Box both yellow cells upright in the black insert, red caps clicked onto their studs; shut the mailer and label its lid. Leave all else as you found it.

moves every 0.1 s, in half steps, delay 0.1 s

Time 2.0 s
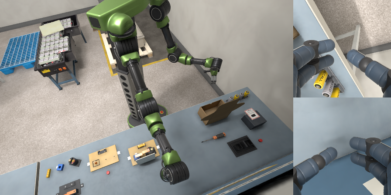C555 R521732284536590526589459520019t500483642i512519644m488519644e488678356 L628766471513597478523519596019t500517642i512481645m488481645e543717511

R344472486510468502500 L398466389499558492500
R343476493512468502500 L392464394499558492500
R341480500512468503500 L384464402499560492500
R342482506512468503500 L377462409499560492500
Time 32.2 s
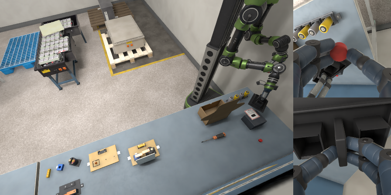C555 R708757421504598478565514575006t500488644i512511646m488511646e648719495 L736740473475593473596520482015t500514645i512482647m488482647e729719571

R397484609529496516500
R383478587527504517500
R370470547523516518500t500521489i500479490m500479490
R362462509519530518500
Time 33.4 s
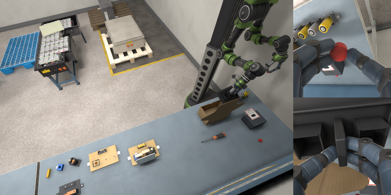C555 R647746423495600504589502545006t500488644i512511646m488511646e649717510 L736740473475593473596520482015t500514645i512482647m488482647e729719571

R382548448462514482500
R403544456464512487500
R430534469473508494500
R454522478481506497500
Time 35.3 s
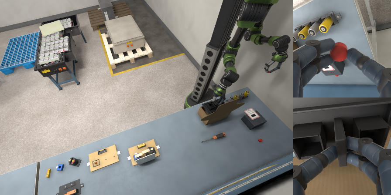C555 R621757409511597477594498535006t500488644i512511646m488511646e659717509 L736740473475593473596520482015t500514645i512482647m488482647e729719571

R502500488503498492500
R502498495
hold
R502500504
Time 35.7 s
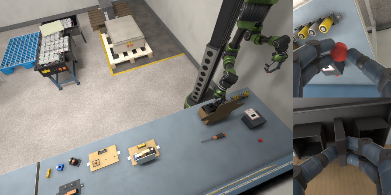C555 R622758406517596479593492536006t500488644i512511646m488511646e658718505 L736740473475593473596520482015t500514645i512482647m488482647e729719571

R500512504
R500526504
R499548503
R499566503
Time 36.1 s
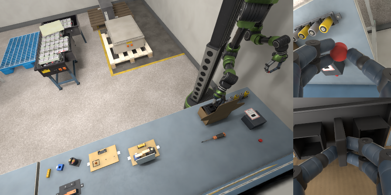C555 R622760407517596479593492536006t500488644i512511646m488511646e658718505 L736740473475593473596520482015t500514645i512482647m488482647e729719571

R499578503
R499580503
R499580503
R501578502
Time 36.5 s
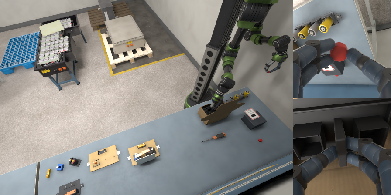C555 R622773407517596479593492536006t500488644i512511646m488511646e658718506 L736740473475593473596520482015t500514645i512482647m488482647e729719571

R501566502
R501552502
R499538503
R500528504t500516493i500483493m500484493
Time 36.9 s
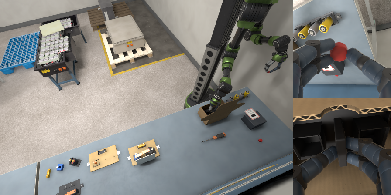C555 R622785406517596479593492536006t500488644i512511646m488511646e658718505 L736740473475593473596520482015t500514645i512482647m488482647e729719571

R500516504t500505498i500494498m500494498
Rt500499500i500501500m500501500
Rt500498500i500502500m500502500
Rt500497500i500503500m500503500
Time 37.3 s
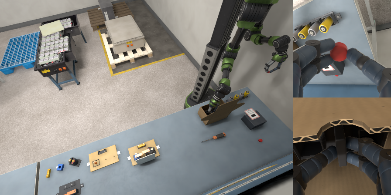C555 R622789407517596478593492536008t500486644i512511647m488511647e658718505 L736740473475593473596520482015t500514645i512482647m488482647e729719571

Rt500497500i500504500m500504500
Rt500494501i500506500m500506500
Rt500496501
Li500510497m500507498
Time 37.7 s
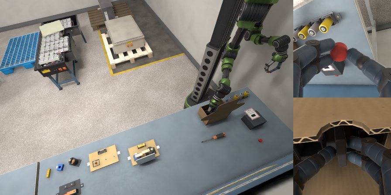C555 R622789407517596479593492536016t500482645i512516647m488516647e658718505 L736740473475593473596520482015t500514645i512482647m488482647e729719571

Rm500502500
hold
hold
R499486503
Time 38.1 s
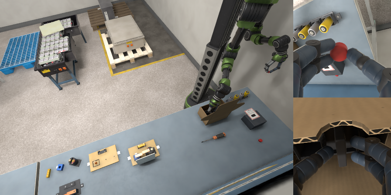C555 R622789407517596479593492536022t500480645i512519647m488519647e658718505 L736740473475593473596520482015t500514645i512483647m488482647e729719571

R498472501
R500446500
R500424500
R501398502
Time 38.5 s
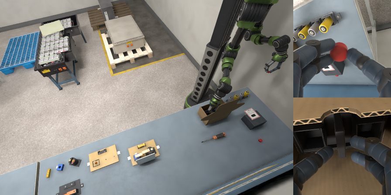C555 R622783406516596479593492536022t500480645i512519647m488519647e658718505 L736740473475593473596520482015t500514645i512483647m488482647e729719571

R503380503502498499500t500496500i500504500m500504500
R525376509503486501500t500494500i500506500m500506500
R553384517505476502500m500505500
R587402526508476503500
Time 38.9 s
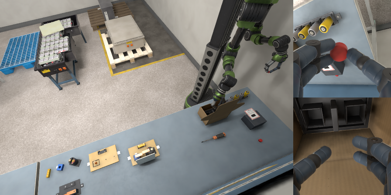C555 R624763407517597480591492540030t500476645i512523647m488523647e658717506 L736740473475593473596520482015t500514645i512483647m488482647e729719571

R614420532509484505500
R631436538507490506500
R640446538505492507500
R643454539504490505500
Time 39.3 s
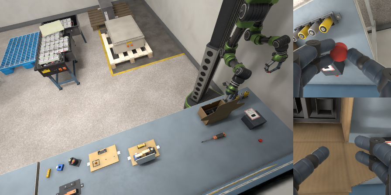C555 R644750412515598486587494548034t500474645i512525647m488525647e655717511 L736740473475593473596520482015t500514645i512483647m488482647e729719571

R645462538504484505500
R647472533504474505500
R649482523504462505500
R646500501504450505500
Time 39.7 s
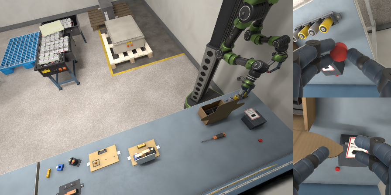C555 R669743418512599490582496558034t500474645i512525647m488525647e646717510 L736740473475593473596520482015t500514645i512483647m488482647e729719571

R638518472504444505500
R615538434504454505500
R588552400504468505500
R559560377504482505500
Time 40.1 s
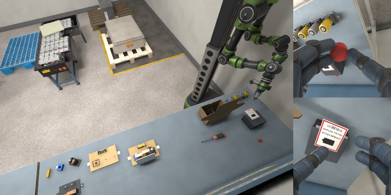C555 R691747412510599496562497578034t500474645i512525647m488525647e649718498 L736740473475593473596520482015t500514645i512483647m488482647e729719571

R536562365504490505500
R523562360502494504500
R513562357502494504500
R509562359500488504500
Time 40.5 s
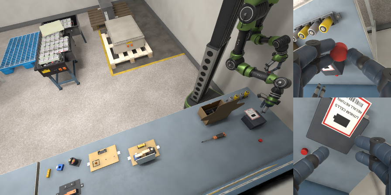C555 R698758389507600499557497582034t500474645i512525647m488525647e660718480 L736740473475593473596520482015t500514645i512483647m488482647e729719571

R508560360501478506500
R507558362499466507500
R505556369498456505500
R505548389498452505500
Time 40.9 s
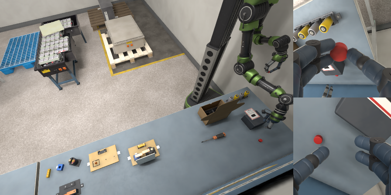C555 R699768365503600502544497590034t500474645i512525647m488525647e668712460 L736740473475593473596520482015t500514645i512483647m488482647e729719571

R504538412497456503500
R501524441496466502500
R500516463496476502500
R499508483
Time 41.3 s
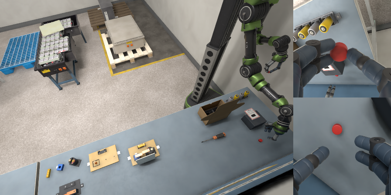C555 R700775350500600502521498598034t500474645i512525647m488525647e671705447 L736740473475593473596520482015t500514645i512483647m488482647e729719571

R499502494
hold
hold
hold
R499502503 L499504503
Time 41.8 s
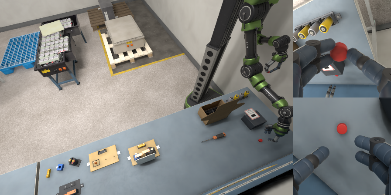C555 R700776348500600501517499598034t500474645i512525647m488525647e671704445 L736740473475593473596520482015t500514645i512483647m488482647e729719571

R499516503e499518498 L500516504e499518498
R499532503e499536498 L500534504e499536498
R499546503e501550497 L502548504e499550498
R501548502e502552499 L501550502e501552497
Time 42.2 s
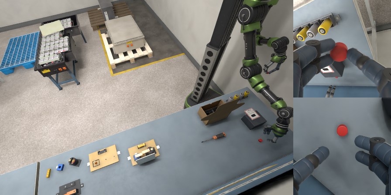C555 R700780348500600501517499598034t500474645i512525647m488525647e671707444 L736744473475593473596520482015t500514645i512483647m488482647e729721571

R501540502e502544499 L501542502e501546497
R499524503e500528500 L499524503e501528497
R500508504
hold
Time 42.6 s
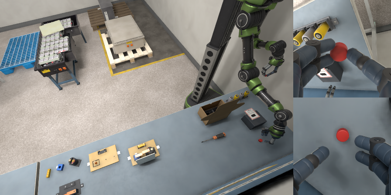C555 R700786348500600501517499598034t500474645i512525647m488525647e671715445 L736750473475593473596520482015t500514645i512483647m488482647e729729571

hold
hold
hold
R501508502
R499520503
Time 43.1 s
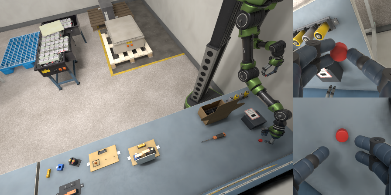C555 R700786348500600501517499598034t500474645i512525647m488525647e671715445 L736750473475593473596520482015t500514645i512483647m488482647e729730571

R499538503
R499552503497500499500
R499554503
R499546503
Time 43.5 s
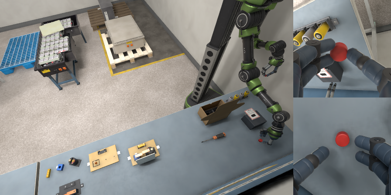C555 R700792348500600501517499598034t500474645i512525647m488525647e672714443 L736750473475593473596520482015t500514645i512483647m488482647e729730571

R501534502
R500524504
R500514504
hold
